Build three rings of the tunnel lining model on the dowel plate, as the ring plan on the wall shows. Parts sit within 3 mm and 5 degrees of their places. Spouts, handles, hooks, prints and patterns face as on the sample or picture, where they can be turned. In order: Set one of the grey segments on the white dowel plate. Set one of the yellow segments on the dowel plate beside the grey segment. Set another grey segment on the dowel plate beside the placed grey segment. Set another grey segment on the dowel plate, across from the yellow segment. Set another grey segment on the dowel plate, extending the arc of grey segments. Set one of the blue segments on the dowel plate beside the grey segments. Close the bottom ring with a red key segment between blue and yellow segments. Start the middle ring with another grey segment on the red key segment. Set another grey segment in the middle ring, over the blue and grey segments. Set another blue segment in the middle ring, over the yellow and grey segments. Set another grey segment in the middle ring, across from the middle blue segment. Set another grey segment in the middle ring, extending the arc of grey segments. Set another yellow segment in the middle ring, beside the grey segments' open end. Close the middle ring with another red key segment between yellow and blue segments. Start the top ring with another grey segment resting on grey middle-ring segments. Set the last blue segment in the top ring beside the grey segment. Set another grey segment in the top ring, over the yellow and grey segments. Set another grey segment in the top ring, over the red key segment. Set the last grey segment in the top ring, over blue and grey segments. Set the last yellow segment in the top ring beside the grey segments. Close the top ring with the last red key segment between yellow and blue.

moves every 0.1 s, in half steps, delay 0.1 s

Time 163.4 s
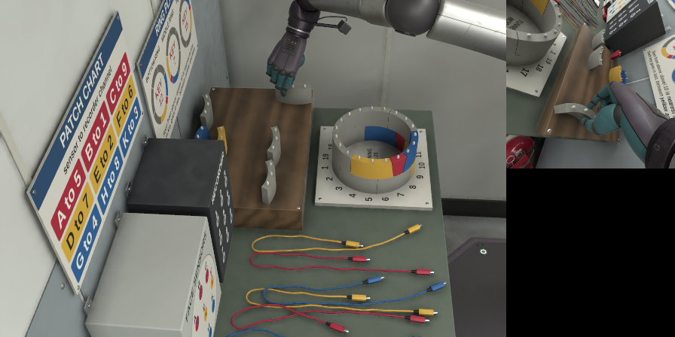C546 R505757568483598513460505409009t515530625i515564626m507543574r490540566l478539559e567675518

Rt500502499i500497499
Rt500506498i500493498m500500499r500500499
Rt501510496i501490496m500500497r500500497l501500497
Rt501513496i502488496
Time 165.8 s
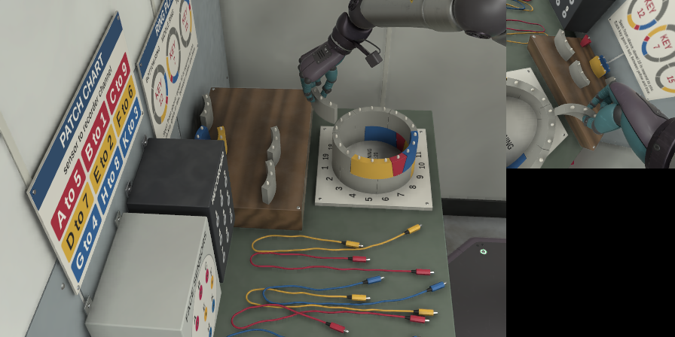C546 R523743540500598518404505472004t515533624i516560625m507545563r489542556l478541551e587649475

R533478450500548500500
R533478450500546500500
R532482452498542501500
R526494462498534501500
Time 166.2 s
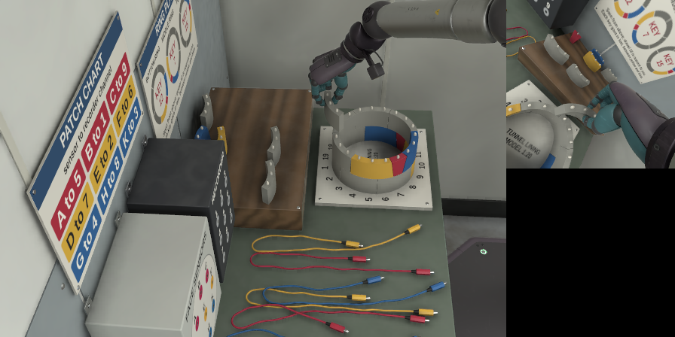C546 R528740531505599516400505499004t515533624i516560625m507545563r489542556l478541551e597646462

R519512475497524499500
R512522487499514498500
R504522496
R503514501
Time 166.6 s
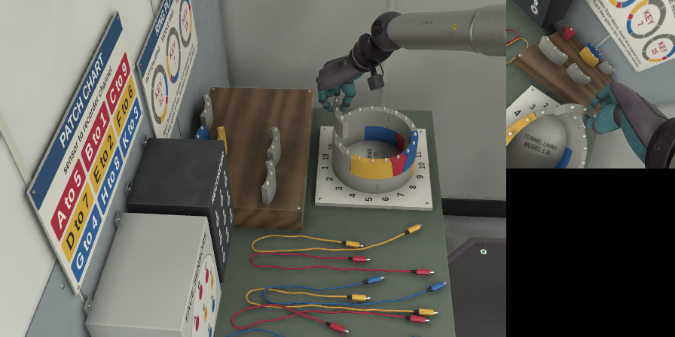C546 R531740526507599514401505515004t515533624i516560625m507545563r489542556l478541551e602648455

hold
R504502503
hold
hold
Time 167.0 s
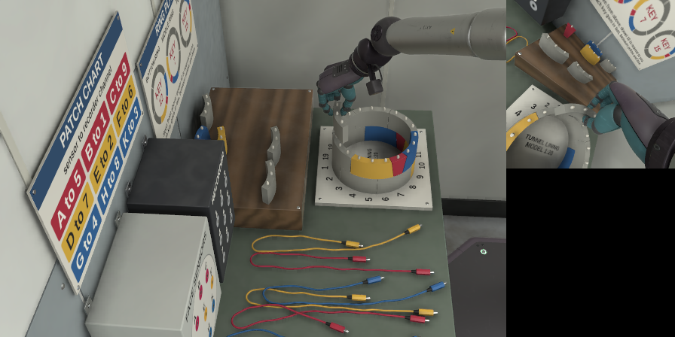C546 R532742525508599514401505516004t515533624i516560625m507545563r489542556l478541551e602649454

R503498501499502503500
R504500503497504504500
R504504503496506506500
R502510504496508506500
R502518504
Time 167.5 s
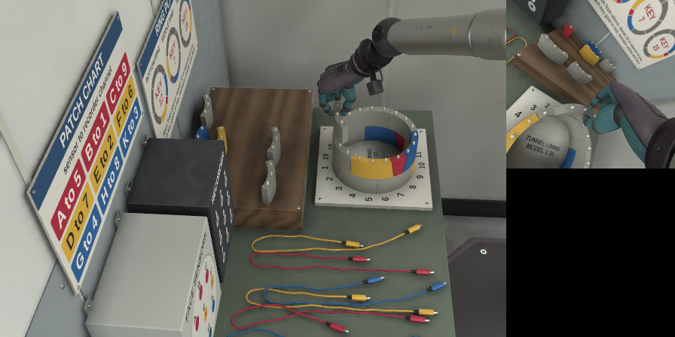C546 R532743525506599514402504517004t515533624i516560625m507545563r489542556l478541551e602648455

R504524503
R504526503
R503526501
R503522501
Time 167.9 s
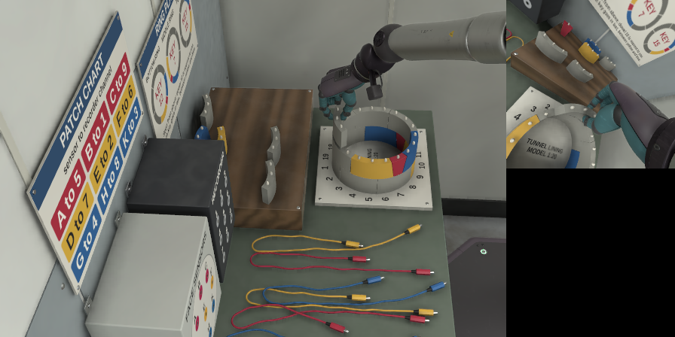C546 R532746526505599512402502520004t515533624i516560625m507545563r489542556l478541551e600650455

R503520501
hold
hold
hold
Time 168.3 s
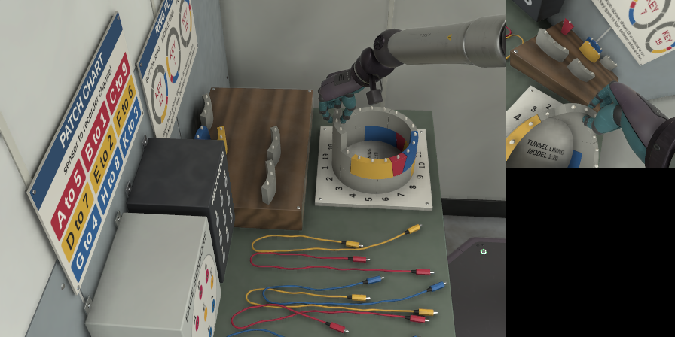C546 R532749526504599513402501520003t515534624i516559625m507545563r489542556l478541551e599651455

hold
R503508501t501506498i501494498
R503504501t501500500i500499500
Rt500498500i500502500
R503498501t500496500i500504500
R505488502t500494500i499507500m500500502r500499502l500499502
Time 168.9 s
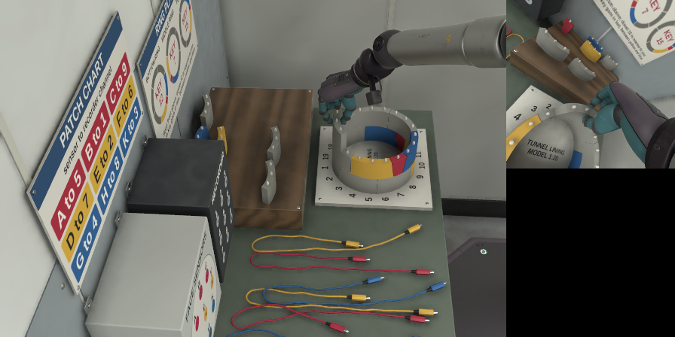C546 R531749526504599513402502520006t515532624i516561626m507545563r489542556l478541551e599651455

R503474501m500497504r501497503l500499504
R496452502m500500505r500499506l500499503e521480501
R481436503496500502500i500501500m500500504r500499504l501499505e520478504
R447444506492502506500m500500503r500500503l501499504
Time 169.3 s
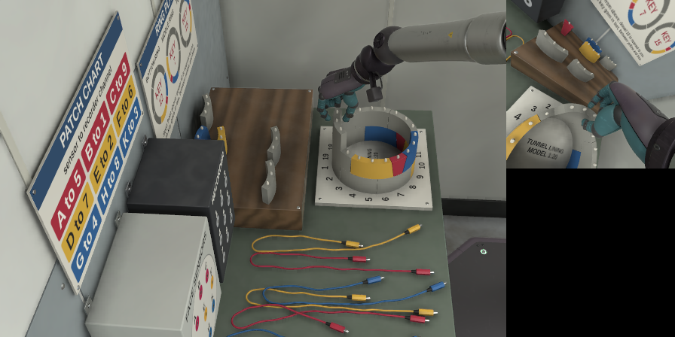C546 R532746526505599512402502520013t514527624i515567626m507543567r490540559l478540554e600649455

R412466508489502510500m499501504r500500502l501499504
R384488509486502512500m499501504r500500502
R373502510485502514500r500500502
R370508509483502515500m500500502r500500502
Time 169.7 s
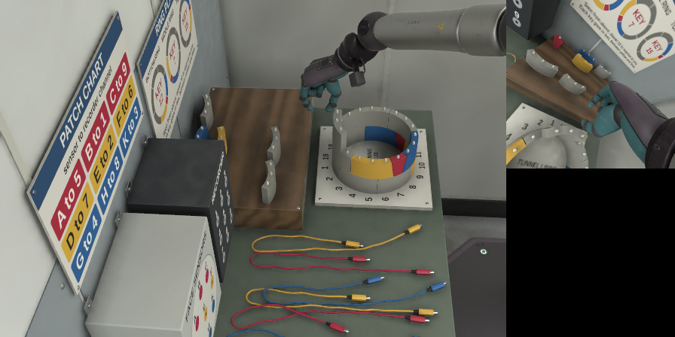C546 R519739526501600507402499521015t514526624i515568626m506544571r490540563l479539559e597650458

R370510509481504516500r500500502e426550549
R369510510482504518500m500500501e428556552
R369510510482502518500m500500501e431558555
R369510510484502517500
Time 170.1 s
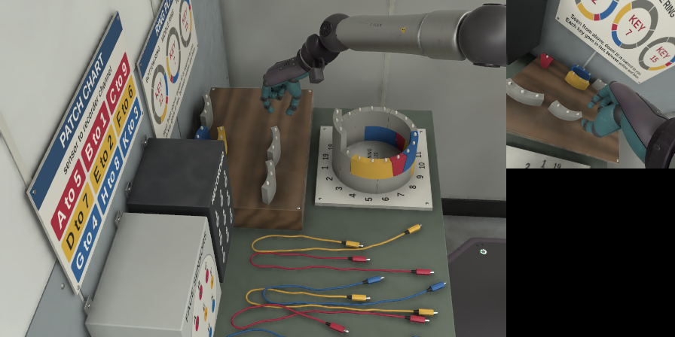C546 R500740527494600499403494522015t514526624i515568626m506544573r490540565l479539559e585657466

R369510510484502517500m500499501
R369510510484502517500
R370510509484500517500
R377512508484500517500
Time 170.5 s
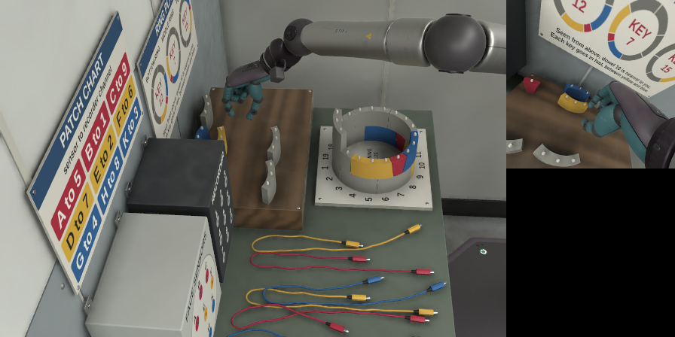C546 R475742528484598489404487524014t514526624i515568626m506543574r490540566l479539559e574667477

R390516508486500516500
R422524506
R455528505493502508500
R480526501
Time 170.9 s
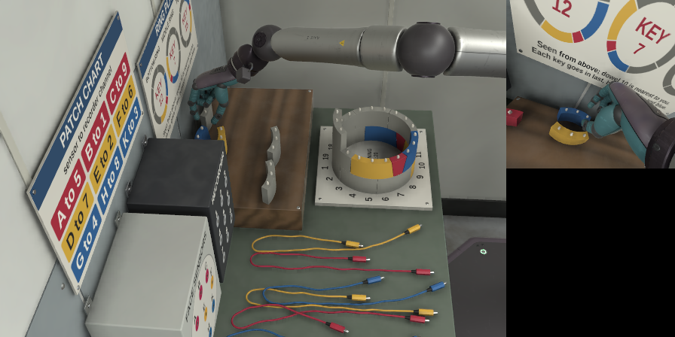C546 R456745529477596482405482525014t514526624i515568626m506543574r490540566l479539559e567678489

R494520501
hold
hold
hold
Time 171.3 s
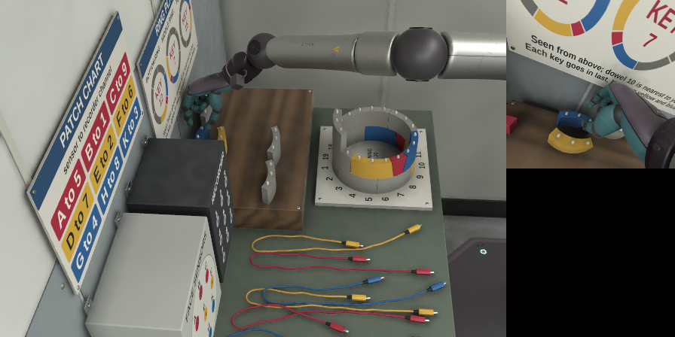C546 R453749529475595480406481527014t514526624i515568626m506543574r490540566l479539559e565682491

hold
hold
R501506502i500499500
R501514502t501504499i500494499m500500499r500500499
R501528502t501503500i500497500m500501500r500501500
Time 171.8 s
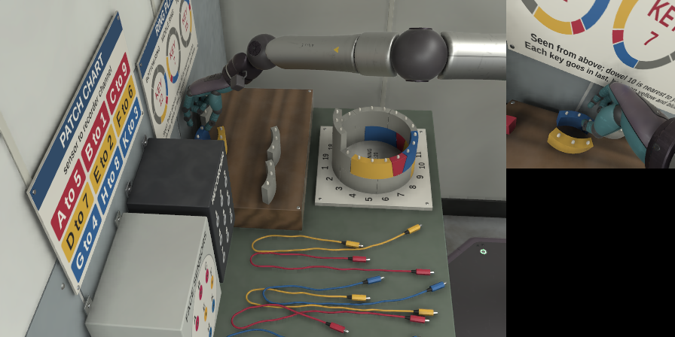C546 R453750529475595480406481527014t514526624i515567626m506543574r490540566l479539559e565682491

R501536502t501504500i500496499
R503538501t500500501i500501500m500500501r500500501
R503532501
hold
